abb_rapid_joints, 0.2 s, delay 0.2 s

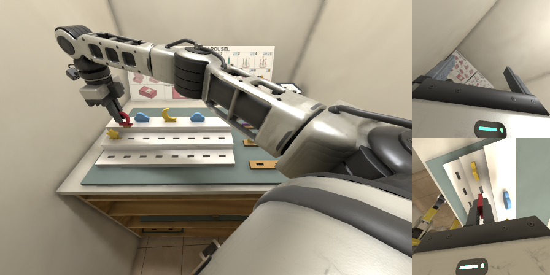R joints 94 2 -82 40 87 -99 -12, 583 -55 163, -1 0 -100, 76 -64 -1, 9. L joints 142 22 -63 56 89 -73 52, 458 84 763, 83 -53 -14, -38 -74 56, 110. Torso joints 378. Base. Head -38 44. Camera 105 -50 435, 57 -44 -69, -62 -79 0
T_ROB_R: MoveAbsJ [93.8,2.1,-82.5,39.9,86.9,-98.5,-12.1], vmax, fine, tool0;
T_ROB_R: g_MoveTo 8.6;
T_ROB_L: MoveAbsJ [142.1,21.7,-63.1,55.6,89.5,-72.9,52.5], vmax, fine, tool0;
T_ROB_L: g_MoveTo 110.0;
Set_torso [377.7];
Set_base [0.0,0.0,0.0];
Set_head [-38.0,44.0];

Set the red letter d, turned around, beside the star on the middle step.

T_ROB_R: MoveAbsJ [91.1,1.2,-85.2,39.1,86.9,-93.8,-14.1], vmax, fine, tool0;
T_ROB_R: g_MoveTo 0.0;
T_ROB_L: MoveAbsJ [141.8,22.1,-63.1,56.3,89.4,-72.7,52.8], vmax, fine, tool0;
Set_torso [379.5];
